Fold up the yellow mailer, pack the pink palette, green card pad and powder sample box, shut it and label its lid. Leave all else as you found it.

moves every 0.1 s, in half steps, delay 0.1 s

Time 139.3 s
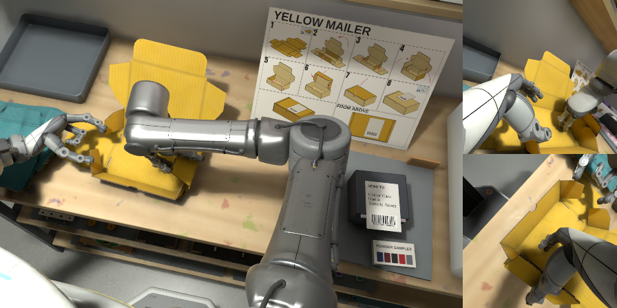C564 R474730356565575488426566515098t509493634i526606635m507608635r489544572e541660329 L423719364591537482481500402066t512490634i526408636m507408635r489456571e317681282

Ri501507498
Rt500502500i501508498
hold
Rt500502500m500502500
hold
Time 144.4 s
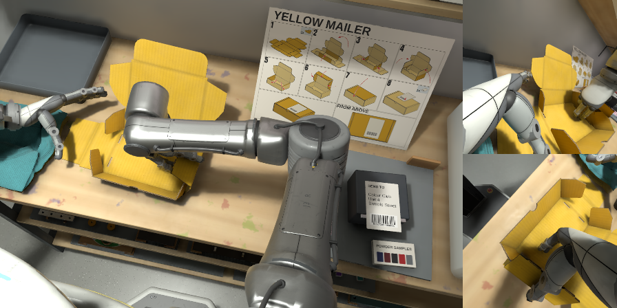C564 R475730355566574488427567515089t510498634i525601638m506605636r489544565e540660329 L415726376578550462455502411104t506539615i529345605m505340615r481343605e322679298

Rt500499500 L559540494506514499500m500496496
Rr500500502 L554530485504506501500
L544520478
L523512470502496501500m501499499
R508510496r500500501 L503504462502494501500i499501502m503499500
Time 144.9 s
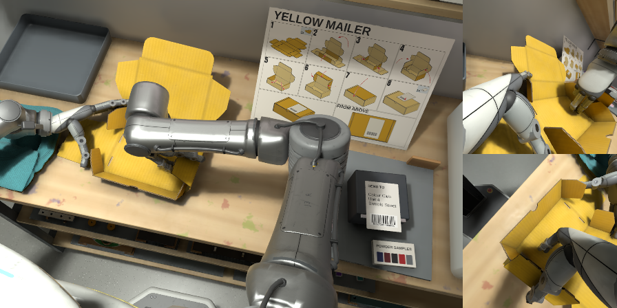C564 R475730355566574488427567515091t510496634i525600638m506604636r489544569e540660329 L428735374575550457447505415104t506539615i529344603m504335610r481343605e333689303

L493500460500492500500i500501502m501499500
L496502462500490500500i497503504m500501501
Rm500503500 L508506469497482500500i493504505m499498498
L517506478496474502500i490502503m499496495
L520508480496470502500i490501501
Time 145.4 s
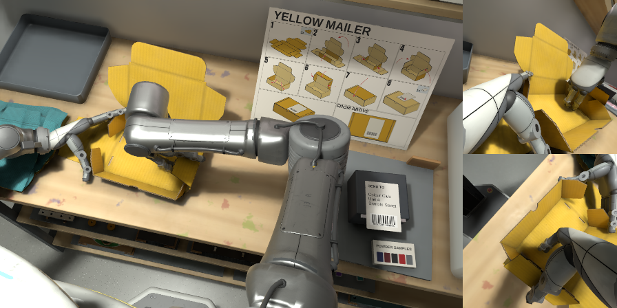C564 R475730355566574488427567515091t510496634i525601638m506605636r489544570e540660329 L429735366580550466457507410104t506539615i534344603m504332607r481343605e328689294

L519506482496474499500i490499499m500500499e492504474
L512504487i491496495e500506483
Li491496495e505506494
Li491496495m501496495
L504506498494496501500i491496495m503496495
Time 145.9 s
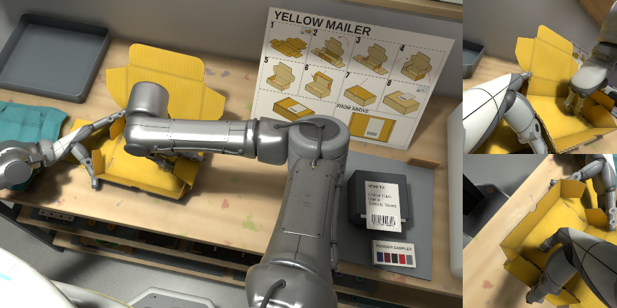C564 R475731355566574487427567514089t510496634i525599638m507603636r489544570e540659329 L432735364583550477469508405104t506539615i533343602m504331607r481343605e325688289

Lm504496495
Li491496494m502498497
Li490499498m499502503
hold
hold
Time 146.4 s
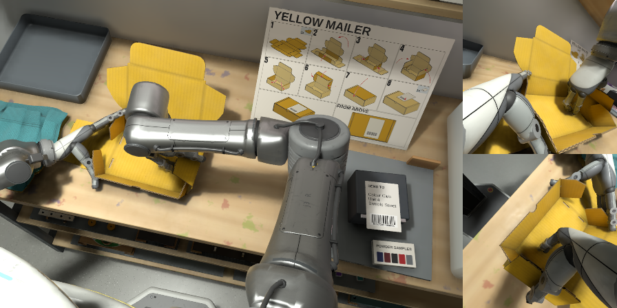C564 R475731355566574488427567514089t510496634i525599638m507603636r489544570e540659329 L432735364583551476468507405104t506539615i530341599m505328603r481343605e325688290

hold
L488502503496500499500
L474498508496506499500
L461494516494510501500i499507509m500502503
L453492520494512501500i503508510
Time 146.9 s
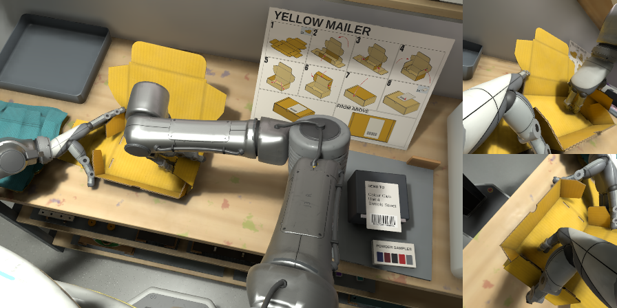C564 R475731355566574488427567514090t510496634i525599638m507604636r489544570e540659329 L429734365582550473465507407104t506539615i527340598m505330605r481343605e323684293

L452490521494514501500i506509510
L468492513i503509509
Li500502502
L500498500i497496496
Li497494494
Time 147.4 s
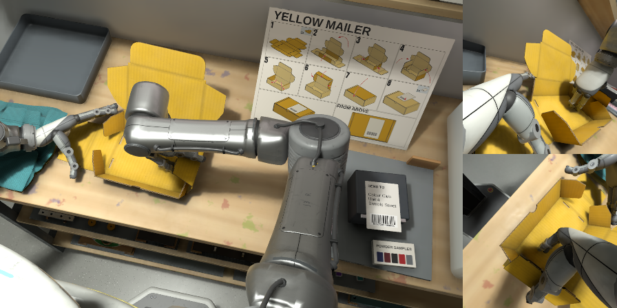C564 R475731355566574488427567514089t510496634i525599638m507603636r489544570e540659329 L421733368580550465458504409104t506539615i531351611m505331606r481343605e322682294

R501498498500500500500 L501498498i498496495
hold
Li500499499
R502502497
hold
R502504497 L496500505500502500500
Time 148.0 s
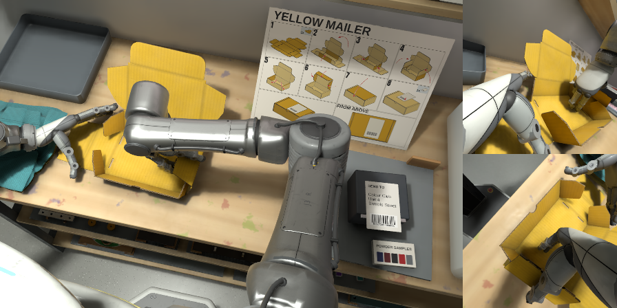C564 R475730356566574488427567514092t510496634i525602638m507606636r489544570e540659329 L421733368580550465458504409104t506539615i529345604m505331606r481343605e322682294

R505508496500500497500 L482500527499510502500
R506512495 L475502546496516502500
L485506556495516504500
L500508547495512504500
R509510494498500496500 L505502526
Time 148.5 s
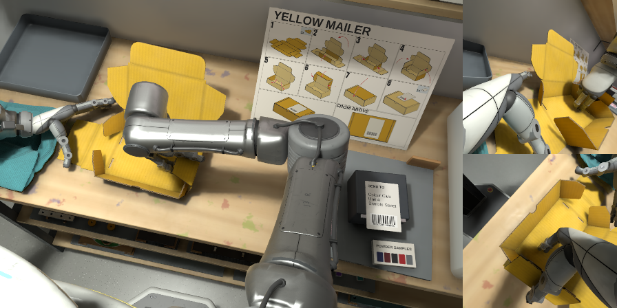C564 R475730355566574488427567514091t510496634i525601638m506605636r489544570e540659329 L417734377575550456449501414104t506539615i529345605m504331606r481343605e329684305

L502500507
L501498498
hold
hold
R509512494 L523500490
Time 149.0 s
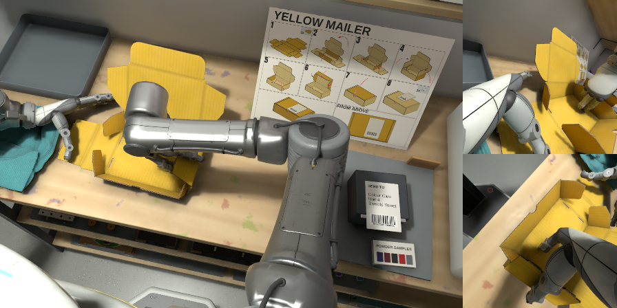C564 R475730355566574488427567514091t510496634i525601638m506605636r489544570e540659329 L417735379574550455448500415104t506539615i529345605m505331606r481343605e329684306

R509514494 L543500482
L554500478
R509516494 L551500478
L538500476503498500500e501504496
L524500471503496500500e491500488
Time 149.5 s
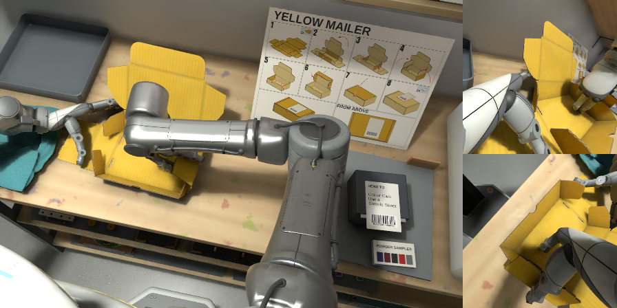C564 R475730355566574488427567514090t510496634i525600638m506604636r489544570e540660329 L427735375574550455448500414104t506539615i528345605m504331606r481343605e331685305

L511498466503494500500e485500476
L502498461504494498500i503500500e483500470
L497500460504494498500i503501501
L499500464504492498500i504501501
L509500474503484500500i503502502
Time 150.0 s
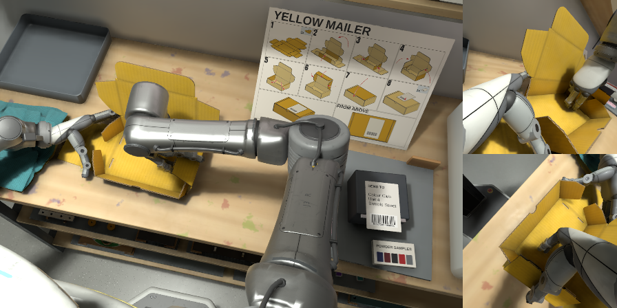C564 R474731355566575488427567514090t510496634i525599638m506604636r489544570e540660329 L429735366577550461453503412104t506539615i529345604m504331606r481343605e326685298

L517502480503478500500i502502502
L523500482503474500500i501502502
L525498484504476498500i500501502
L520494487504484498500i499503504e516538455
Le510520480
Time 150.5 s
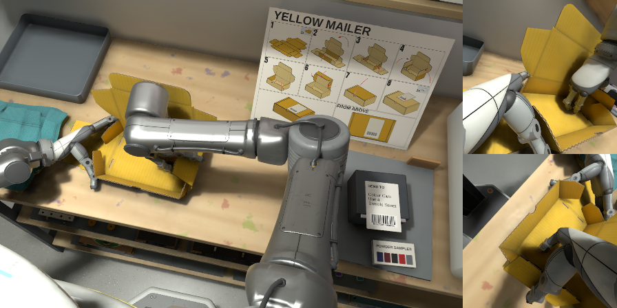C564 R475731355566574488427567514089t510496634i525598638m506603636r489544570e540660329 L432736363584550477471505404104t506539615i528344603m504331606r481343605e325688288

Li502504505
L506500499i505503503
Li507501500
Lt500495505i509497495m501504505
Lt501490509i509497495m501510511
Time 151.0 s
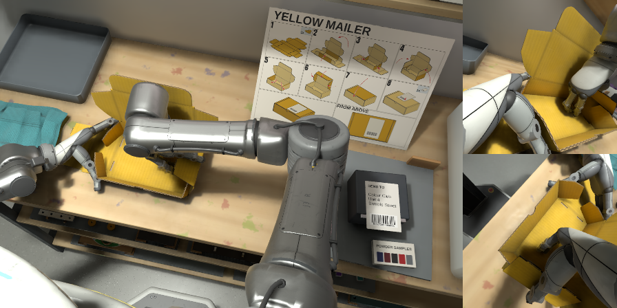C564 R475731355566574488427567514088t510496634i525597639m507602636r489544570e540660329 L433736363584550479473505404104t506539615i529346606m505331606r481343605e325689288

Li508497495m501510511
Li505499498m501510510
Li502500500m501509508
Li499501502m500506505
Li497503504m500504503
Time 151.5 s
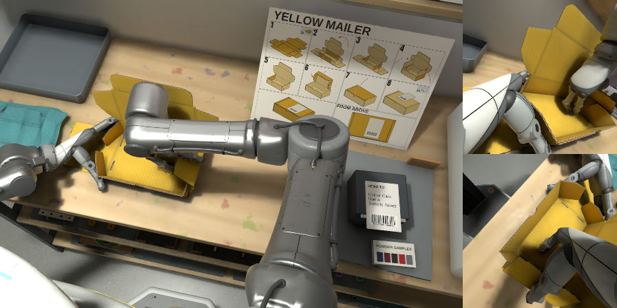C564 R475731355566574488427567514087t510496634i525597639m507602636r489544570e540660329 L433736362584550478473504404104t506532622i531344603m506346622r481343605e325688288

hold
hold
hold
Lt502483509i503499499m501504502
Li504498498
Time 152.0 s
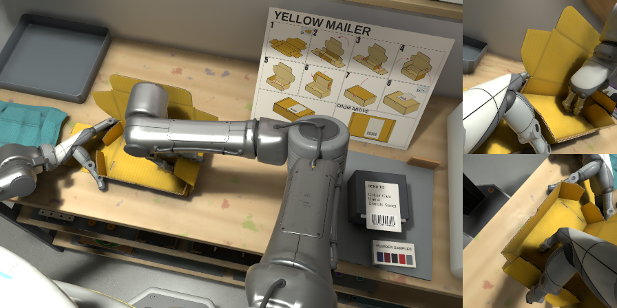C564 R475731355566574488427567514087t510496634i525597639m507602636r489544570e540660329 L433736363584550479473505404104t506531623i527346605m505348623r481343605e325688288

Li505498498
Lt503493504i506500499m502505504
Lt503496503i506500499m502506505
Lt502498501i506498497
Lt502500500i505499498m500504503
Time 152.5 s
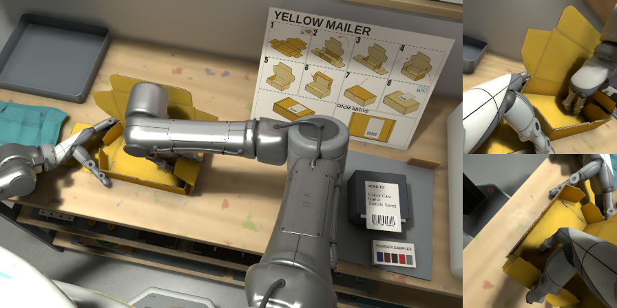C564 R475731355566574488427567514087t510496634i525597639m507602636r489544570e540660329 L433736363584550478473504404104t508518630i529345604m506350625r481343605e325688288

hold
hold
hold
L507498498502500501500
L508498496499498502500
L508498496497496500500
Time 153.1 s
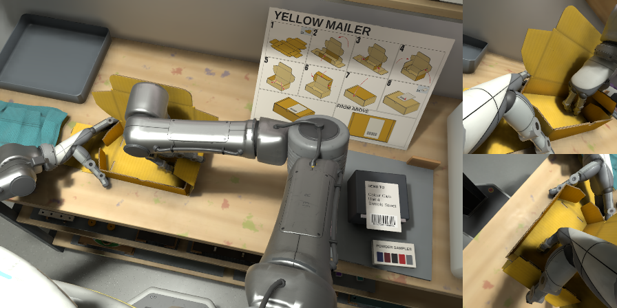C564 R475731355566574488427567514087t510496634i525597639m507602636r489544570e540660329 L433736362584550479473504404104t507522628i530345604m506349624r481343605e326689287

L510498497497494500500i498500500
L510498497498494503500i495501502
L507498498498496503500i493502504
L507500498i497501502
L506502499497498500500i501500500
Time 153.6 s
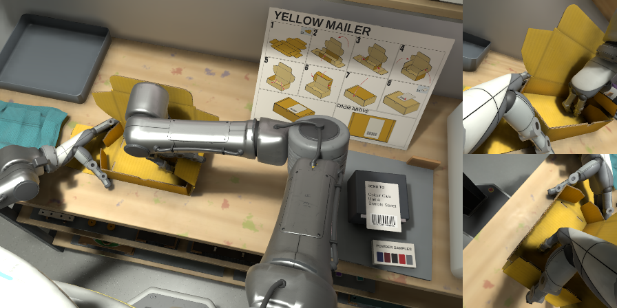C564 R475731355566574488428568514087t510496634i525596639m506601636r489544570e540660329 L434735362584550481477501403104t507521628i526345605m506350624r481343605e328693282

Li506497496
hold
Lt501490504i502500499m499503501
Lt502485505i499501501m499504502
Li498502502
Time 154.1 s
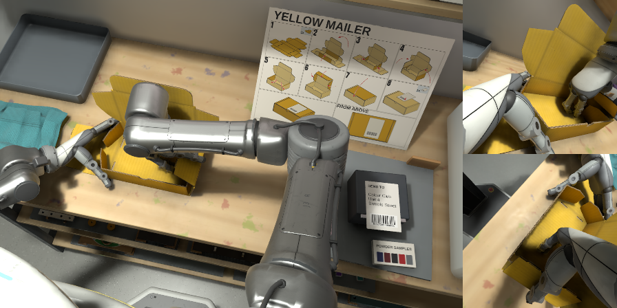C564 R475731355566574488428568514087t510496634i525596639m506601636r489544570e540660329 L434735362585550481477501403104t507520629i530344603m506350624r481343605e329694282

Lt501490504m500506504
hold
Lm501507504
L506500499t500496501
hold
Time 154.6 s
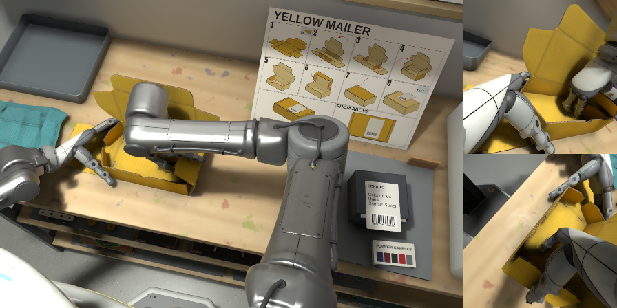C564 R475731355567574488428568514087t510496634i525596639m506601636r489544570e540660329 L434735362585550481478500403104t508513632i528345605m506352625r481343605e329694282

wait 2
R505504496 L503500500
R507496498
R505490496 L502500501
R504486495
R502488497i500506498
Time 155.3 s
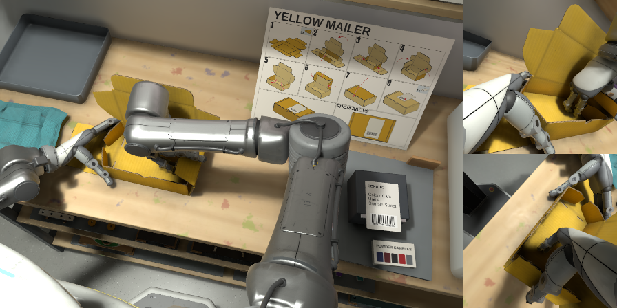C564 R476730355567573487428568514092t510496634i525602638m506606636r489544570e540659329 L434735362585550480477500403104t508515631i528345605m506352625r481343605e328694282

Rt500498500i500504498m500501500r500500502 L500498497
Rt500497500i500504498
hold
Rt500499500
hold
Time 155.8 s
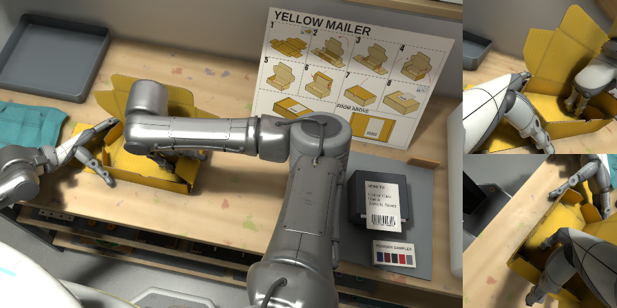C564 R476728355567573487429569514097t509492634i525604637m506608636r489544571e540658329 L433735362585550481478500403104t508514631i528345605m506352625r481343605e328694282

R502500497t500501500
R502500494
L500498497
Rt500501500
hold
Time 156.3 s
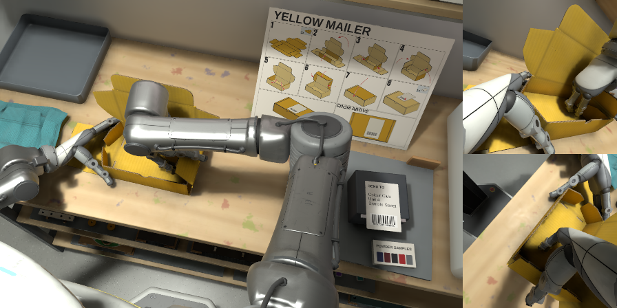C564 R476729354567573487429569514097t509493633i525604637m506608636r489544571e541658329 L433735362585550481478500403104t508514631i528345605m507352625r481343605e328694281

Rt500502500
R511488498502502511500t500501500i500505498m500498499
R528468496507504528500i500502498m500494499
R542452494510506540500i501498498m500491500
R546444492509506544500i501497498m500490500
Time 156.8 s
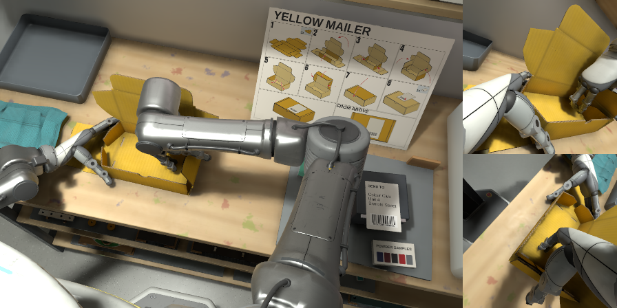C564 R480723354554583489419555518092t509494633i525603638m506602635r489544571e554658324 L433735362585550481478500403104t508514631i528345605m506352625r481343605e328694281

R542442491509506544500m500489500
R538442493509502544500i500496499m500489500
R540444490511500546500i500493500m500489500
R550448487511500546500i500491500m500494500
R566458485511502546500i500490500m500495500
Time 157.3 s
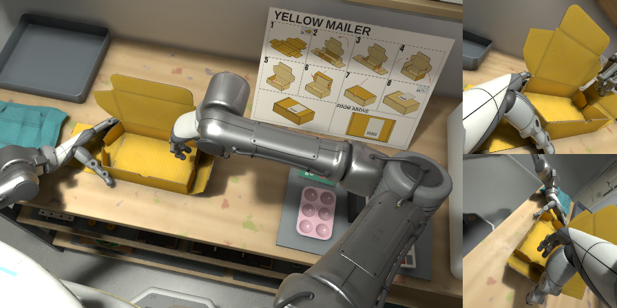C564 R489710353517599497404517523079t509494633i526593636m506586635r489544571e579656304 L433735362585550481478500403104t508514631i528345605m506352625r481343605e328694281

R588468483510502547500i500490500m500496500
R597486480508500546500t500506501i499500500m500498500
R589508482509500544500t501518502i499497500m500494499r500500498
R574534485509500542500t500503500i500497500m501500500r500499500
R558556489510500540500t500500499i501495500
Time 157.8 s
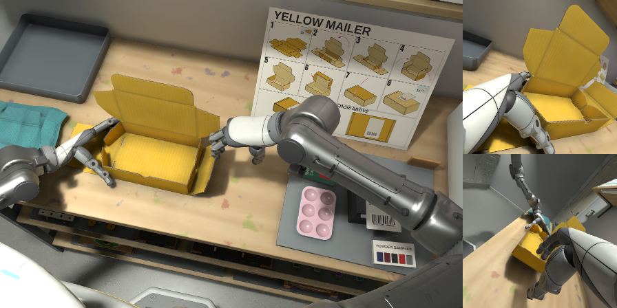C564 R507707349481598505405480523062t511505635i525586636m506580635r489544570e596652280 L433735362585550481478500403104t508514631i528345605m506352625r481343605e328694281

R539554492507500530500t500500499m500502501r500500501
R516530495504502515500t501507500i500499500
Rt502510500
Rt502510500
Rt502510500
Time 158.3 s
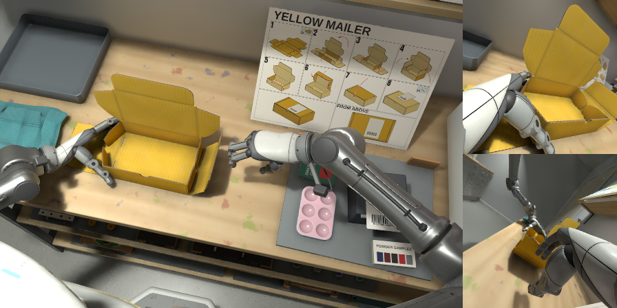C564 R513716348464593509410462522056t512510634i526582636m507582636r489543571e597659268 L433735362584550481478500403104t508514631i528345605m506352625r481343605e328694281

Rt500507500i500496500m500497499r500500499
Rt501517497i499490498m500491497r500500497
Rt500501500i500501500m500501500r499500500
Rt500498500r500500501
R498496499
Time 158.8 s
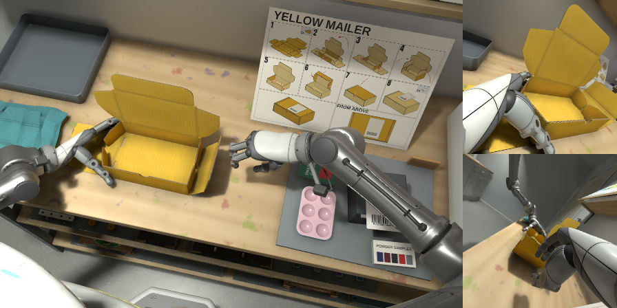C564 R513716348464593509410463522040t514523633i525579635m507579635r489543570e597659268 L433735362585550481478500403104t508514631i528345605m506352625r481343605e328694281

hold
hold
R479530504502498507500
R458558509504498515500
R446558512505498524500
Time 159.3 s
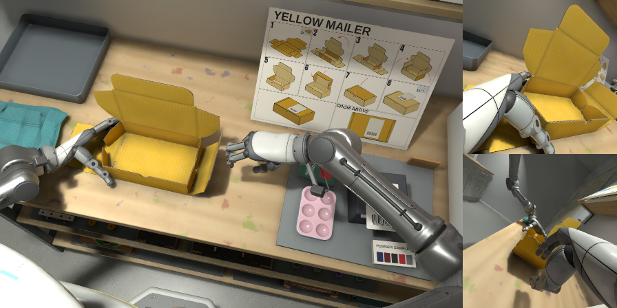C564 R508721349459591509412458520046t513519634i526582636m507582635r489543571e594666269 L433735362584550481478500403104t508514631i528345605m506352625r481343605e328694281

R446536512507500528500e456574505
R442518511509500532500e454570501
R440504510509500532500
R442496511506500522500
R444496511503500510500
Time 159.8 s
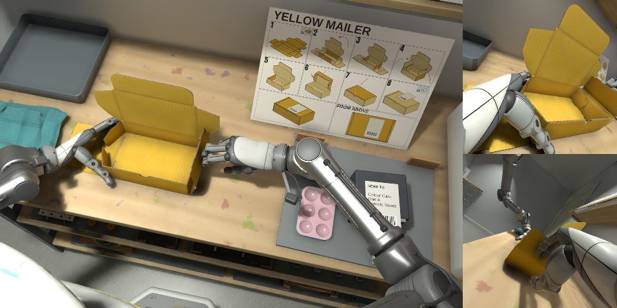C564 R493726353438577514425436517046t513519634i526582636m507582635r489543571e582683270 L433735362584550481478500403104t508514631i528345605m506352625r481343605e328694281

R449496512500502500500
R453496510498502493500
R461498506495500484500
R469498504495500476500e514450555
R476498502494500471500e516440559
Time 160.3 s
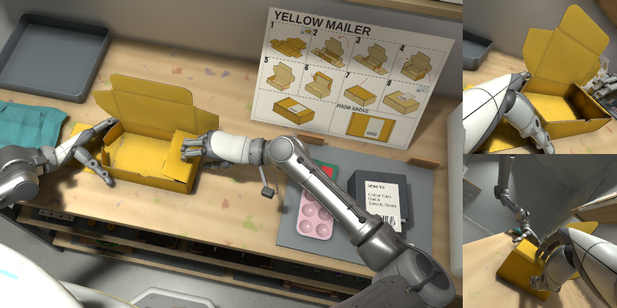C564 R483725355443581512421442518046t513519634i526582636m506580634r489543571e580682276 L433735362585550481478500402104t508514631i528345605m506352624r481343605e328693281

R479496502495500474500m501502502e511446556
R487498500498500483500
hold
Rm500501500
hold
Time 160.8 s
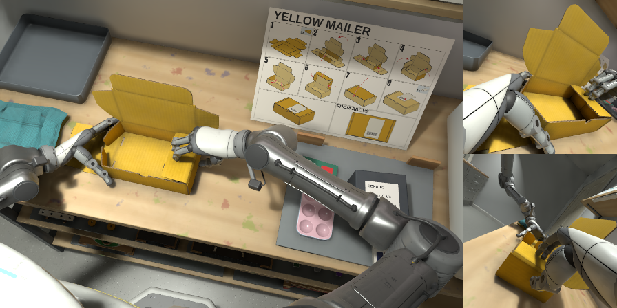C564 R480725356456589510413455520047t513519634i526582636m507582636r489543571e583672286 L433735362585550481478500402104t508514631i528345605m506352624r481343605e328694281

R500500497500500497500t500501501i500498500m500497500
R497504500497500488500t501504501i500496500m500495500
R494508501494500478500t501511499i500494499m499494499r500500499
R494510501493500472500t502526493i499487497m499486496r500500497
R494510501493500470500t501519495i499491498m499489497r500500497
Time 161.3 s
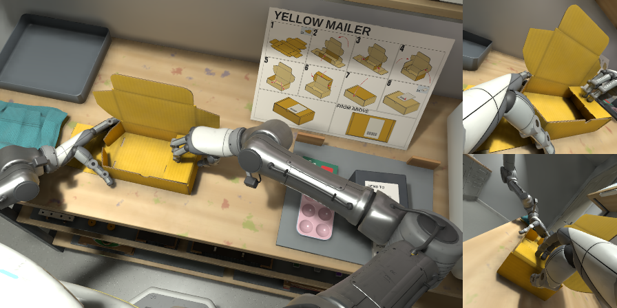C564 R479727356468594507408467521030t515530633i525575634m507577635r489543570e582669291 L433735362585550481478500402104t508514631i528345605m506352624r481343605e328694281

R492510501493500470500t499494501i500503501m500500501r500500502
R489508502493500470500t498489502i501507502r500500503
R490512500494500471500t498488502i501508502m500506502
R493512500494500471500t499495501i500502500m500503501
R497506498496500482500t500501500i500499499
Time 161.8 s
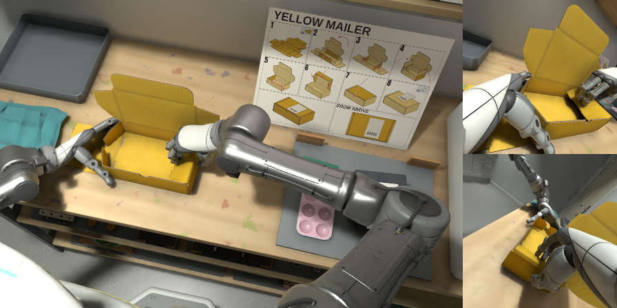C564 R479730357491600502403491522041t514522634i526579636m507579636r489543571e577667299 L433735362585550481478500402104t508514631i528345605m506352624r481343605e328694281

R498500499i500498500
R501500498501500498500i500499500m500499500
hold
Rm500498499
Rt500501500
R504498498t501504500
R505498496m500499500
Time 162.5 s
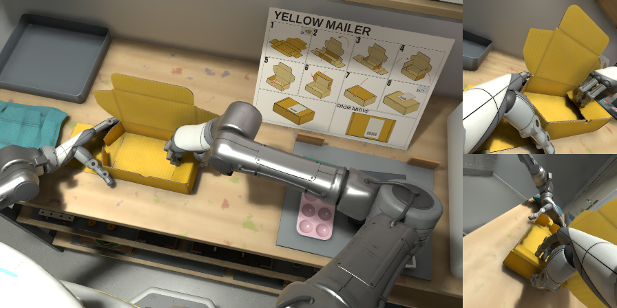C564 R478730357497600501403497522039t514524634i526578635m507579636r489543571e575667302 L433735362585550481478500402104t508514631i528345605m506352624r481343605e328694281

R508500496t501504500
R508500496498500499500t501504500
R508500496
R507500498t501503500i500499500
R506500495501500498500t501503500
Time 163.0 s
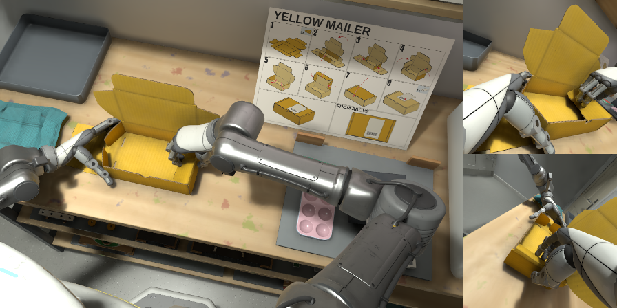C564 R480731356497600500403497522034t515530634i526579635m507580636r489543571e576666301 L433735362585550481478500403104t508514631i528345605m507352625r481343605e328694281

R506500495t500503500i500499500
R505500496t500503500
R504500498498500499500
Rt500503500
hold
